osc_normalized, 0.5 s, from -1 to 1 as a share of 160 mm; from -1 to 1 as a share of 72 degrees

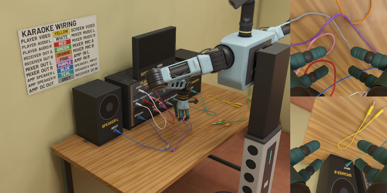R 291 -487 191, 26 16 -95, -50 87 0, 57, tips 19 -37 119, 19 37 119, -19 37 119, -19 -37 119. L 312 140 76, 3 2 -100, -79 62 -1, 33, tips 19 24 109, 19 -25 109, -19 -24 109, -19 24 109. Base. Camera -711 1559 1015, 61 -67 -41, -74 -67 -1

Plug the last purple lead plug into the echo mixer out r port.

[0.000, 0.003, 0.001, 0.000, 0.000, 0.000, -0.02, 0.000, 0.000, 0.000, 0.000, 0.000, 0.000, 0.000, 0.000, 0.000, 0.000, 0.000, 0.000, -0.309, 0.719, -0.189, -0.016, 0.003, 0.549, 0.40, 0.000, 0.000, 0.000, 0.000, 0.000, 0.000, 0.000, 0.000, 0.000, 0.000, 0.000, 0.000, 0.000, 0.000, 0.000]
